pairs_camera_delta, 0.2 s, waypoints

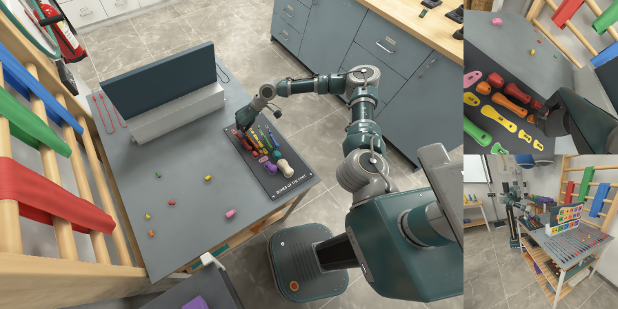R 60 -112 1039, -2 45 89, -88 41 -23, 0, tips 15 42 124, 17 51 125, 6 43 71, -10 40 64, -21 39 58. Base. Camera 1692, -2 -48 -88

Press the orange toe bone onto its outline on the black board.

position x=+2 y=+7 z=+13 rotation rx=-0.2 ry=+0.5 rz=-0.4 grip=+1 thumb thumb_x=+2 thumb_y=+11 thumb_z=-3 index index_x=+2 index_y=-9 index_z=-3 middle middle_x=+1 middle_y=+0 middle_z=-2 ring ring_x=+0 ring_y=+0 ring_z=-3 little little_x=+0 little_y=+0 little_z=-2 | base forward=+0 left=+0 turn_left=+0.0
